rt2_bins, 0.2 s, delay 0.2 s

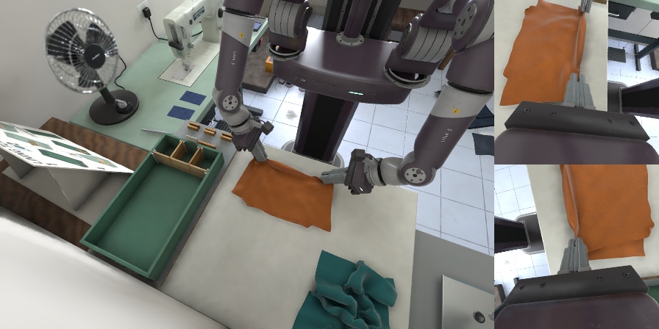R 412 -137 40, 1 43 -90, 100 -1 1, 2. L 413 66 42, 0 -74 -67, -100 2 -1, 3. Base. Camera 814 15 657, -49 -25 -84, -39 92 -4

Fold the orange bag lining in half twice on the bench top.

0 114 128 128 128 128 129 152 115 128 128 128 129 128 153 128 128 128
